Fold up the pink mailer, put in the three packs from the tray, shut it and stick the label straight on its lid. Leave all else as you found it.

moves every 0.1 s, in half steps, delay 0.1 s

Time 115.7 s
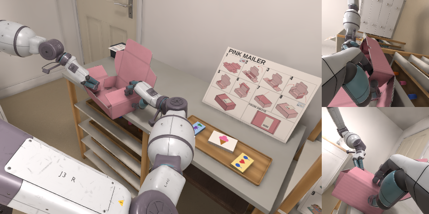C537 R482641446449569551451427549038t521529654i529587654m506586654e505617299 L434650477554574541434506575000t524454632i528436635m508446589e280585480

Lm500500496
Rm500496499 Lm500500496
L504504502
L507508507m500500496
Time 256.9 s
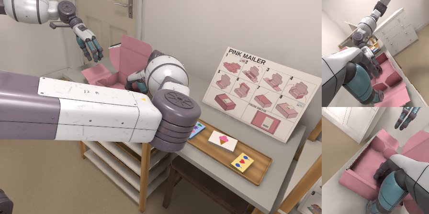C537 R485654470505600505421501561068t521513653i530602655m505602654e516584345 L425625505529595489426530560039t522476654i530415655m506417655e291565489

L484512532491500493500t500489500i500506500m500505500
L485514530491500493500t500489500i500506500m500505500
L487514531491500493500i500502500m500501500
L485516528491502493500t500493498i500507498m500504499
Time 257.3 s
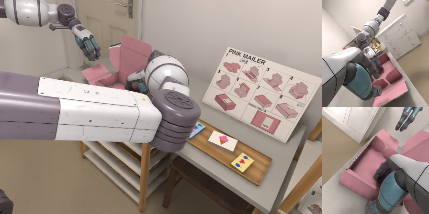C537 R485654470505600505421501561069t521513653i530602655m505602654e516584345 L422627510535592482428538558017t522463654i530424655m506426655e290569489

L487516527491502493500t499498500i500502500m500501500
L487518527491500493500t500498500i500501500m500501500
L487516527491500493500t501491498i500504499m500502499
Ri500508499 L485518527491500491500t500498500i500499500m500499500
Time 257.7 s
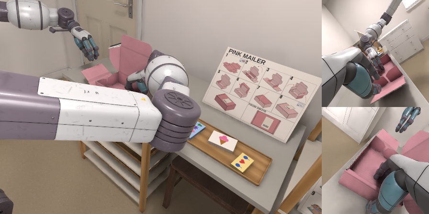C537 R485654470505600505421501561069t521513653i530602655m505602654e516584345 L419630515539589476431546556011t522459653i530427654m506427655e291573488

L485516525491500491500i500499500m500499500e507530495
L485518525491500493500e507534493
L487518525491500493500e513532495
Ri499507501 L487518525491500493500e513530495
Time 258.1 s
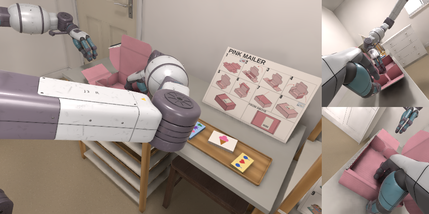C537 R485655470505600505421501561069t521513653i530602654m505602654e516584345 L416633520544584470434554553009t522457653i530427654m506427654e292579487

L487518525491500493500e515530496
L487518523491502493500e517530494
L490516521493502493500e519528496
Ri500508501 L492514521493500493500e515526494
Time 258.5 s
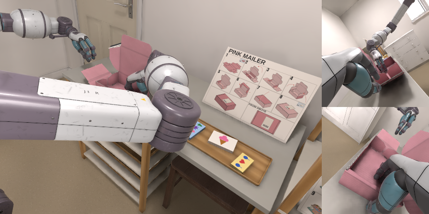C537 R485655470505600505421501561069t521513653i529602654m505602654e516584345 L414635524549580464438561550009t522457653i530427654m506427654e295585486

L492512519492500495500e515524494
L492514517492500495500e517524496
Ri500508500 L490514519494500495500e517524496
L494522513494500495500e521530494
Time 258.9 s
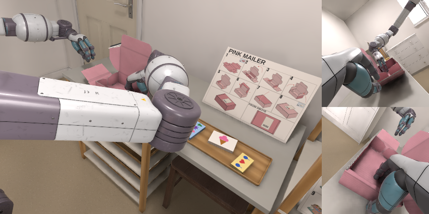C537 R485654470505600505421501561069t521513653i530602655m505602654e516584345 L412637527552576460440565546009t522457653i530427654m506427654e299590485

L504534504495500493500e523538489
L508544497495500493500e528548485
L511550495495500493500e530552481
L511548495494500495500e530548481
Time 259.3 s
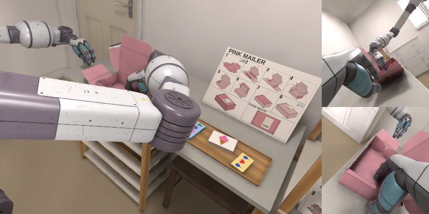C537 R485654470505600505421501561069t521513653i530602655m505602654e516584345 L412644528555571457444570544009t522457653i530427654m506427654e303598483

Ri500508500 L511550495494500495500e532546481
L508538497496500496500e526536485
hold
L502506502
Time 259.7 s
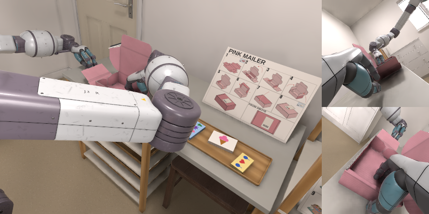C537 R485655470505600505421501561069t521513653i530602655m505602654e516584345 L414652526558568455446573542009t522457653i530427654m506427654e310608479

hold
hold
L519498488t500504500i500496500m500496500e499510494
L537490476500500502500t500507500i500493500m500493500e499520488
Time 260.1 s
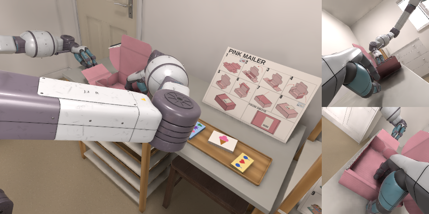C537 R485654470505600505421501561069t521513653i530602655m505602654e516584345 L414652526558568455446573542009t522457653i530427654m506427654e310608479

L546482467502500502500t500510500i500490500m500490500
L546470469502500502500t500511500i500489501m500490501
L544464469m500492501
L546458469t500504500i500496500m500494500
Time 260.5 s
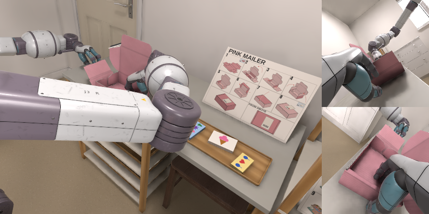C537 R485655470505600505421501561069t521513653i530602655m505602654e516584345 L423647519557570456445572543033t521469653i530415655m506415655e309611477

L548458467
L550460465e500496502
L548470465e504496502
L544478467e506500501
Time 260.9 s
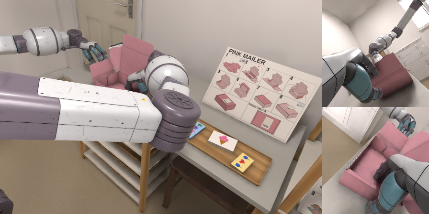C537 R485654470505600505421501561069t521513653i530602655m505602654e516584345 L432638512556570456445572543036t521471653i530413654m506415654e309610477

L542488468e512506497
L539498472m500495501e514508498
L535510478m500495502
L528520481m500495502
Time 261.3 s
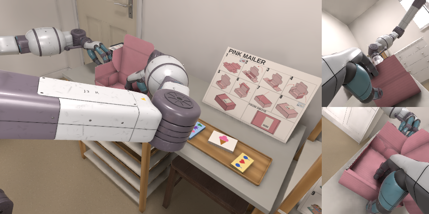C537 R485655470505600505421501561069t521513653i530602655m505602654e516584345 L440636506557570456445572543037t521471653i530413654m506414654e311611477

L524528485
L524536485
L524542485
Ri501509499 L522544486i500499501m500499501
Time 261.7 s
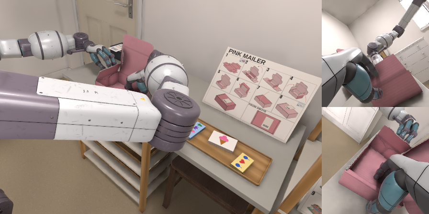C537 R485654470506600505421501561069t521513653i529602655m505602654e516584345 L444639503558569456446573542039t521471653i530413654m506410655e314613476

L513534491
Ri501508500 Lm500503500
hold
Ri501506501 Lm500504499
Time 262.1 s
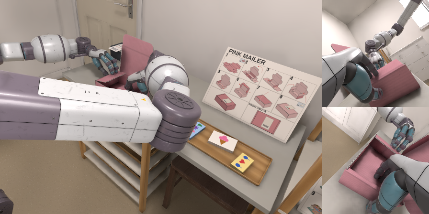C537 R485655470505600505421501561069t521513653i530604654m505602654e516584345 L447644501557569456446572542039t521471653i530413655m506409656e316616474

Lm500504499
Lm500505499
hold
Ri500506500 Lm500505499
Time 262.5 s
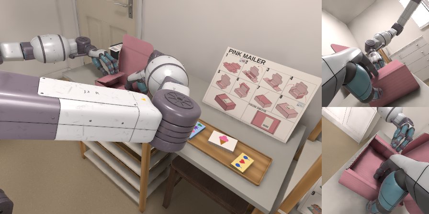C537 R485655470505600505421501561069t521513653i530603654m505602654e516584345 L446644501557569456445572543039t521471653i530413655m506411655e316616474

Ri500506501
hold
L502506502500500502500m500505499
L506508501505500509500m500505498
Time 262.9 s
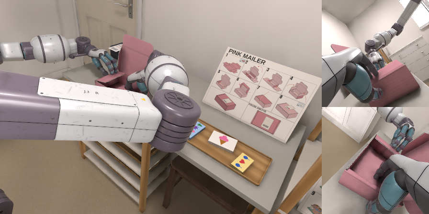C537 R485654470505600505421501561069t521513653i530602655m505602654e516584345 L446644501557569456446572543038t521471653i530413655m506412655e316616474

L510508497512500517500e496472518
L515508494517500524500e497460526
L515506494521500528500
L515510492521500530500
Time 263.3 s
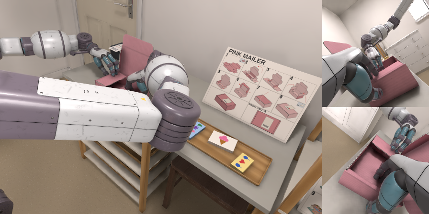C537 R485654470505600505421501561069t521513653i530602655m505602654e516584345 L448645500548579463438561549036t521471653i530413655m506415653e315611477

L513510493521500530500m500500501
Ri500506500 L511514495521500527500
L508514497517500524500m500499501
L506512501510500515500
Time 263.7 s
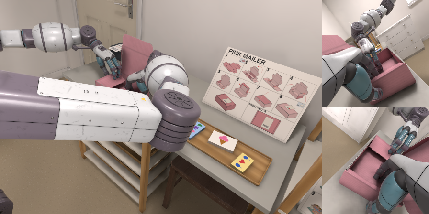C537 R485654470505600505421501561069t521513653i530602655m505602654e516584345 L449647499532592476428540557036t521471653i530413655m506415654e316603482

Lm500499501
hold
L502504502500500502500m499500500
L502504502
hold
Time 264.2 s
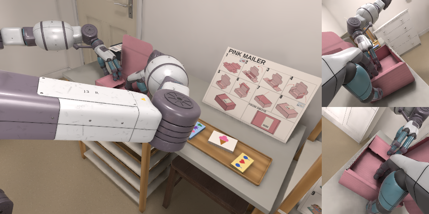C537 R485654470505600505421501561069t521513653i530602655m505602654e516584345 L450648499528594479426535558037t521471653i530413655m506413655e317601483

hold
L504508502505500509500
L506512499510500515500
L508516497516500522500i500501499m500501500
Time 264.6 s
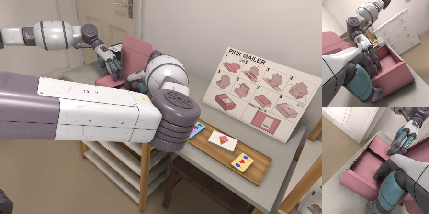C537 R485654470505600505421501561069t521513653i530602655m505602654e516584345 L449648499526595481426532559038t521471653i530413655m505413654e318600483

L508518497517500524500e522466517
Ri501506499 L508516497515500524500m501501500
L506514499514500520500
L504512500509500513500
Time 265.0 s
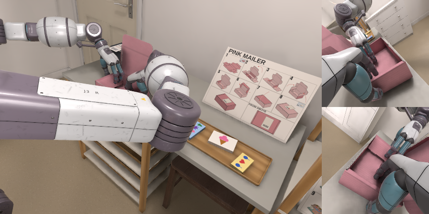C537 R485655470505600505421501561069t521513653i530603654m505602654e516584345 L450651498511599492422514561037t521471653i530413654m505413654e322595486

hold
Ri500505501
Li500500501
L500504502500500502500t500498500i500498501
Ri500505501 L500508502503500506500t500494500m499500500
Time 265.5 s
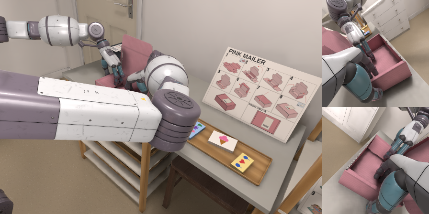C537 R485655470506600505421501561069t521513653i530603654m505602654e516584345 L450652498506600496422507562037t521471653i530413654m506413655e324593487

L500514502509500513500i500499500
L500516504509500513500t500499500
Ri501505501 L500514504507500511500t501491498i500509498m501505499
L497512506t502480494i500516496m501508498
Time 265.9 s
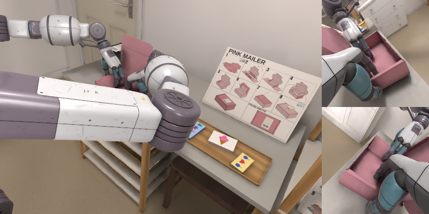C537 R485655470506600505421501561069t521513653i530602654m505602654e516584345 L450653499500600500422500562034t521467654i530411655m505412655e325592488

L495510506t501485496i500512498m501506499
L495504508494498495500t501486496i500509498m500505499
L495500508489498489500t501487497i499509498
L493500511488500485500t501486496i499511497m500505498
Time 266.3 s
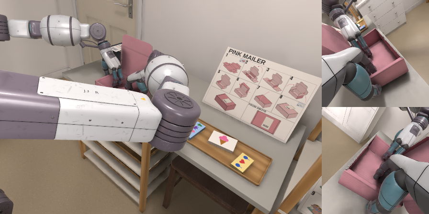C537 R485654471505600505421501561069t521513653i530602655m505602654e516584345 L449654499499600501421499562022t522460652i530418654m506417654e325592488

L491498511486500482500t502485496i500512497m500506498
L493496509486500482500i500513497m500507498
Ri500504500 L495494508486500484500t502485495i500514496m500507498
Ri500503500 L499492506489500489500t502483495i500515496m500508498e488506497
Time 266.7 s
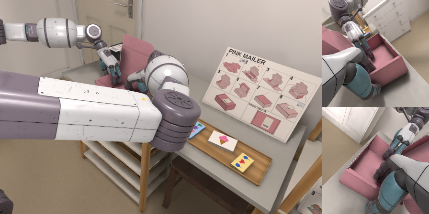C537 R485654471505600505421501561070t521513653i530604655m505602654e516584345 L448654500511599492422513561018t521457652i530419654m506418654e320596486

Ri500502500 L500494504493498493500t502481494i500515496m500508498
hold
Ri500501500 Lt503478493i499516495m500509497
Lt503477492i499517495
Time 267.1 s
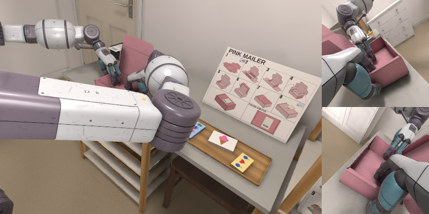C537 R485654471505600505421501561070t521513653i530605655m505602654e516584345 L448653501516598487423521560017t521458652i530421654m506420654e319597485

Ri500500501 Lt503476491i499517494m501509496
Lt504475490i500517494m501509496
Ri501500500 Lt504474490
Ri501500500
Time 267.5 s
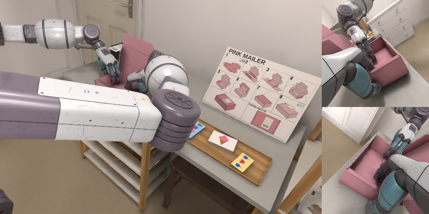C537 R485654471505600505421501561069t521513653i530604655m505602654e516584345 L447653501516598487423521560010t521456652i530426653m506425653e318597485

hold
hold
Ri500500501 L502498498496500496500t504476491m500505499
L502496500493500493500
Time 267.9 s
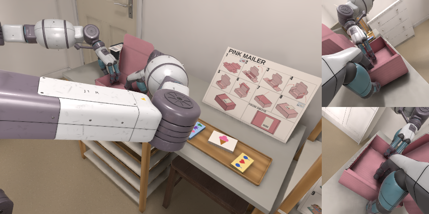C537 R485654471505600505421501561069t521513653i530603654m505602654e516584345 L447653501516598487423521560004t521453651i530429652m506427652e318597485

L500498500491500491500
Ri500501500 L502496500491500491500i499513496m500506498
L500498500493500491500
L502496500493500491500
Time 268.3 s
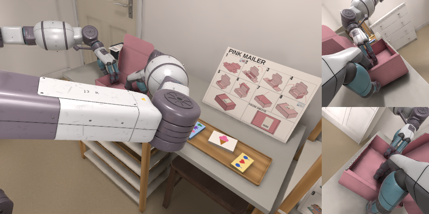C537 R485654471505600505421501561069t521513653i530602655m505602654e516584345 L447653501522596483424528559004t522453652i530428653m506427653e317600484

L502496500493500493500
Ri501501500 L502498500494500495500t504474490i499516494m500508497
hold
hold
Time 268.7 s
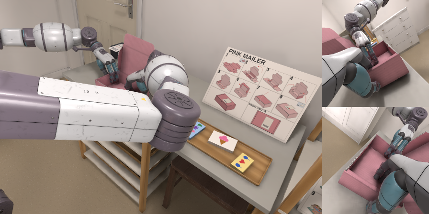C537 R485654471505600505421501561069t521513653i530602654m505602654e516584345 L447652501526594480426533558004t521453652i530428654m506427653e316601483

hold
R502492498t500502500i500498501m500498500 L504498498504500504500t504477491i500514494
R502462498t500506500i500494500m500495500e510468503 L506502497507500511500t504482493i500511496m500506497
R502428500t500509500i500491500m500492500e514454502 L506504497510500515500t503485495i500510497
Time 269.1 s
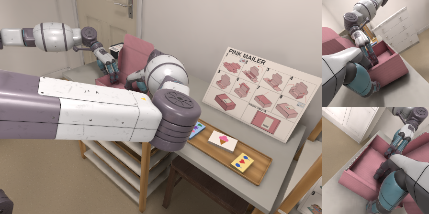C537 R485653471506600504421502561067t521514653i530601655m505601654e516583345 L447652501525595481425531559004t521452652i529428654m506427654e316601483

R498410500t500511500i500490500m500490500e514450498 L502508496510500515500t502491497i500506498m500504498
R480414500502502498500t500499500i500489500m500489500 L500502498507500509500t502493498i500505498m500503499
R458430501506504497500t500499500i500494500m500493500 Lt501494498i500503499m500501499
R431460502513504493500t501502500i500501500m500502500 Li500502500m500501500
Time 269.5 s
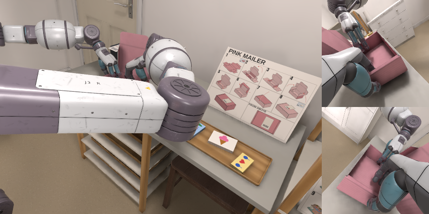C537 R483636470508600505422503562050t521518653i530588654m506589654e519574344 L448653501517598487423521560005t522454653i530429653m506428653e319598485

R415480503517504492500t501510499i500501499m500504499 Lt502492498
R403494501517504492500t501518499i500498499m500502499e500496498 Lt502489497
R399498505519504494500e497498508 Li500503499
R402500509519504496500
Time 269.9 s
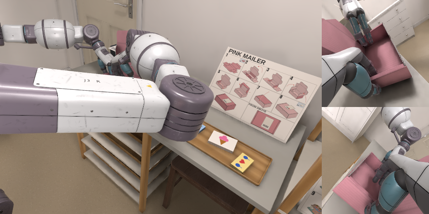C537 R468631470515598515424502565066t522503653i530587654m505591654e520572342 L447653502517598488423521560013t519463654i530431654m506429653e318598485

R414506511516502498500 Lt505479495
R442506514512500499500 L514508485498502500500
L514508483
hold
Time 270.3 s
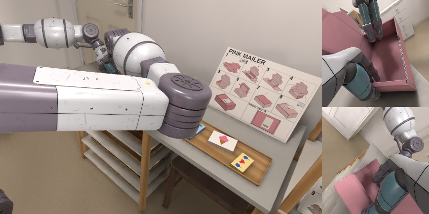C537 R455630470521596521427501568073t527495653i530586653m505591653e519571343 L446653503516598488423520560019t513470654i529433653m506429653e318597485

hold
hold
Rt497516502i500497501m500497501
Rt499500501i501497501m499497501
Rt498494499i501493498m500493498
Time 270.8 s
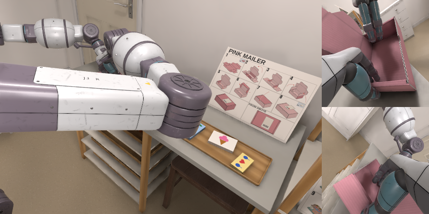C537 R455630470520596521427500568075t528492652i530585654m505589654e519572344 L446653503516598487423521560018t513470654i529433653m506429653e318597485

Rt495495499i501493499m501493498
Rt493496499i501493499m501493498
Rt493496498i501493498m501494497
Rt495497498i501493498m501494497
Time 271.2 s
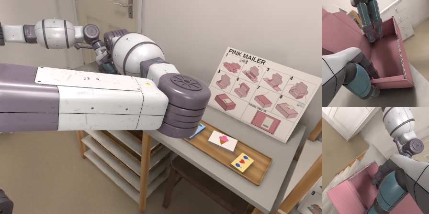C537 R454630471519596522426499568085t527473647i531577653m506581652e519572344 L447653502516598488423520561011t514463654i529433653m506429653e318597485

Rt497497498i500493498m500494497 Lt508482496
Rt498498499i500494498m500494497 Lt507484496
Ri499494497m500494497 Lm500502499
Ri499494497m500494497
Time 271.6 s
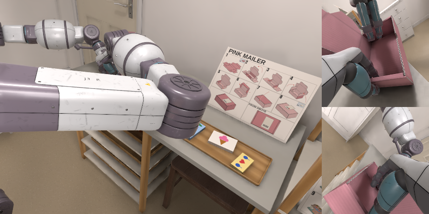C537 R454631471519596523426498567085t525466643i532568650m506573648e519573344 L447654501517598488423521561009t515460653i529433653m506428653e318598485

Ri499494497m500494497
R500508504i499494497m500494497
R506512505i499494497m500494496 L505500494500500502500
R513516508i499494496m500495496 L505500492502500504500t506486496
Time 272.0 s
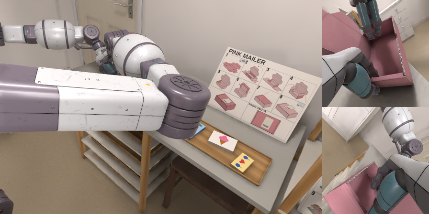C537 R454631471519595523426498567077t526465643i530560646m506565644e519573344 L447654501517598488423521561009t515460653i529433653m506428653e318598485

R519522508i500494496m500495496 L507500493504500504500
R523524511i500494496m501495496 L507500493504500504500
R523524511i499494496m501495496 L505500491503500506500t506486497
R525524513i499495496m500495496 L505500489505500507500
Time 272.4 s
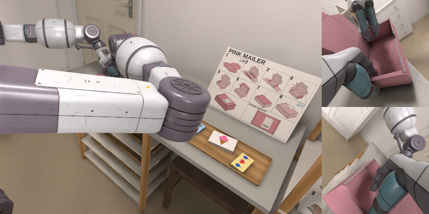C537 R458634472519596523426498567071t527465643i530553641m507559638e519574343 L447654501514599492423516561009t515460653i529433653m506429653e319597485

R527528515i499495496m500495496 L507500489505500507500
R528530515i500495496m500495496 L507500489505500507500
R530530517t498502501i499495496m500495496 L507500489507500509500t507484496m500499500
R528528519i499495496m500496496 L509502489507500509500m500499500
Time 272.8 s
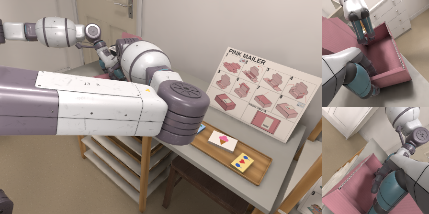C537 R464638474519596523426498567065t527464642i529546636m507552633e519575342 L447654501510599496422510562009t515461654i529433653m506429653e319595486

R528528519i500497497m500496496e495506509 L509502489505500509500
R526526519i500498497m500496495 L509502489505500507500
R524526521m500496495 L509502489505502507500
R522526523i500499498m500496495 L507502491505502509500e515486508
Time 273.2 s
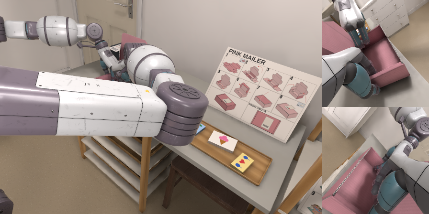C537 R471643477518596523426498567062t527462641i528542631m507547628e518577343 L448654501504600502421502561009t517460653i529433653m506429653e321593487

R520524522i500499498m500496495 L509500491503500508500
R516522520i500499498m500496495 L509502491503500506500
R512518519i500499498m500497495 L509500491504502504500
R508516517i500499498m500497495 L507502491504502504500
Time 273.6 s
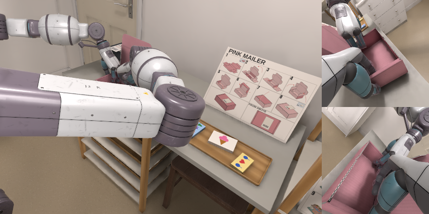C537 R475646480518595523426498567059t526462641i528541629m507542621e517579344 L448654501499600505421496561008t518460654i530433653m506429653e323590488

Rt500502502m500497495 L507502491
Ri500499498m500497495 L509502493500500502500
R497514506t499502501m500497495
Ri500500498m500497495
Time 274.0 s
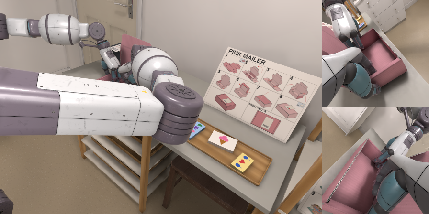C537 R477646481520595522426499567054t527464642i528540627m507539615e517579346 L448654500497600507421494561009t519460654i530433653m506429653e324590488

Ri500500498m500497495
R498512504
R504504500i500499498m500500497
R511494495i500499498
